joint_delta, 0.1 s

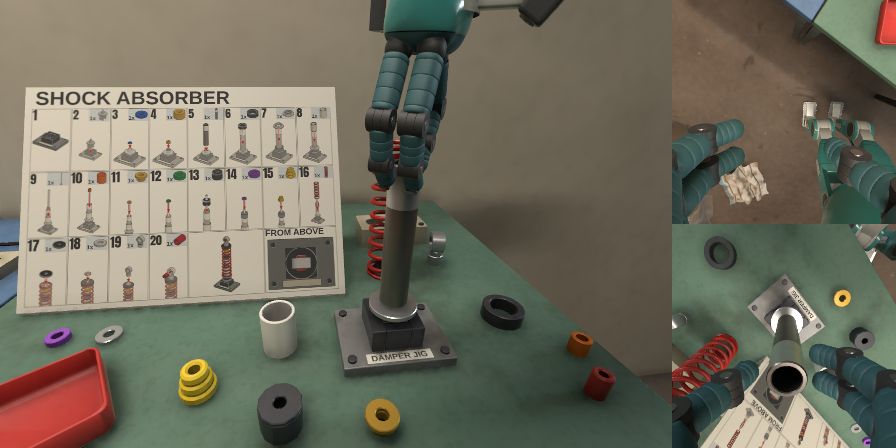R joints 93 91 -76 132 -81 81 129, 355 -276 206, 4 0 -100, -39 92 -2, 39, tips 0 -28 146, 12 27 146, -12 29 146. L joints 82 96 -43 129 -64 100 -32, 319 301 311, 0 0 -100, 0 -100 0, 60, tips 0 39 145, 12 -38 146, -12 -38 146. Torso joints 469. Base. Head -38 25. Camera 181 -56 273, 72 -56 -42, -61 -79 0

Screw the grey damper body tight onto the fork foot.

R510503498501505501227499t500500500i500501500m500499500 L505503505502505502502501t500500500i500500500m500500500 T498
